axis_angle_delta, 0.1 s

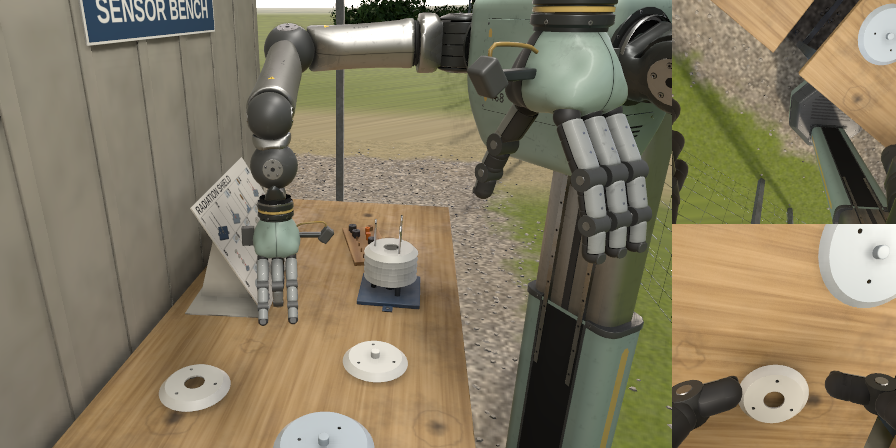R 532 -109 191, 4 9 -99, 35 93 10, 49, tips 0 -34 129, 23 103 129, 0 32 131, -23 102 129. L 446 349 498, 0 0 -100, 0 -100 0, 126, tips 0 76 145, 23 -74 147, 0 -74 147, -23 -74 147. Base. Camera 802 663 660, -41 -83 -38, -90 44 0

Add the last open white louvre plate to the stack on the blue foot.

right position: 0.2 0.2 -0.1; rotation: -0.78 0.51 0.37 0.1; gripper: 4.9; thumb: 0.0 0.0 0.0; index: 0.0 0.0 0.0; middle: 0.0 0.0 0.0; ring: 0.0 -0.1 0.1
left position: 0.2 0.3 -0.2; rotation: -0.65 0.68 0.32 0.2
